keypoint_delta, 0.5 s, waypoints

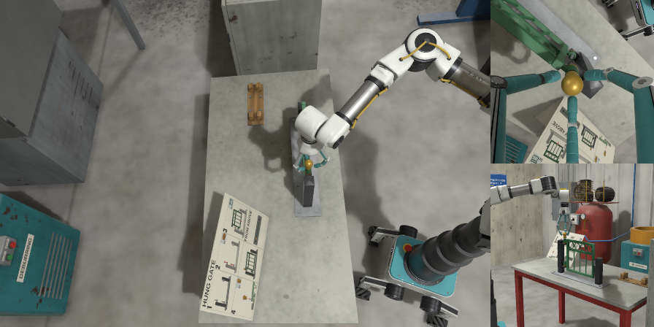R 76 1230 555, 0 100 0, 18 0 -98, 38, tips 0 -26 199, 22 13 199, -22 13 199. Base. Camera 1554, -11 90 42, 99 13 0

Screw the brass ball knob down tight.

R501500500448499455550499544t500501500i500500500m500500500 B500500500
